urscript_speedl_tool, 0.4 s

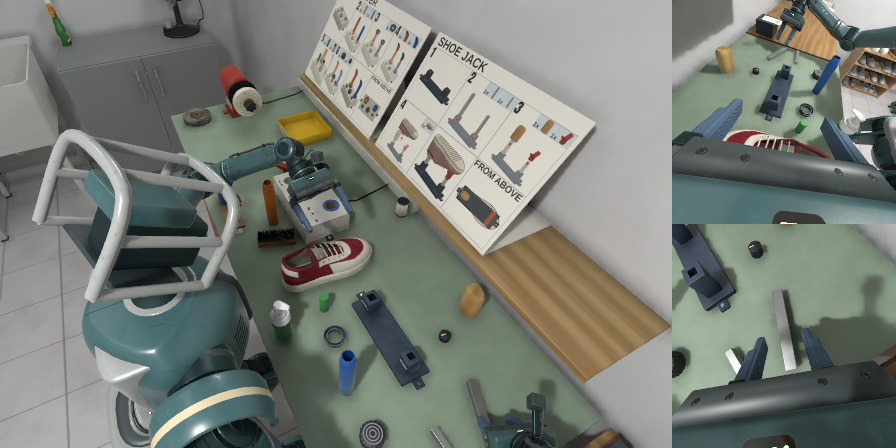R 330 876 276, -5 78 62, 100 0 8, 49. L -15 731 717, 50 47 -73, -83 0 -56, 110. Base. Camera 1749, 0 72 69, 100 0 0

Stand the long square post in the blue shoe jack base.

speedl(in_tool([-0.010, -0.002, 0.081, -0.01, 0.00, 0.02]), a=5) # right
rq_move(142) # right
speedl(in_tool([0.000, 0.000, 0.000, 0.00, 0.00, 0.00]), a=5) # left
rq_move(0) # left
set_base([0.000, 0.000, 0.000])
